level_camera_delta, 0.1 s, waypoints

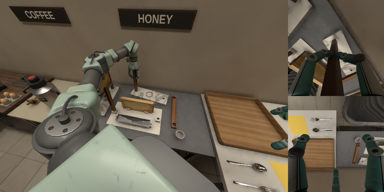R 435 278 103, 0 100 0, -75 0 66, 142, tips 0 -82 147, 71 41 147, -71 41 147. L -75 488 672, 1 100 2, 35 -2 94, 12, tips 0 10 144, 15 -8 145, -14 -7 144. Base. Head 41 47. Camera 676, 0 73 68, 100 0 0

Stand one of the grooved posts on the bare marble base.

R501500501 L500502501499501500488t500499499i491503495m508502496 B500500500 E499500
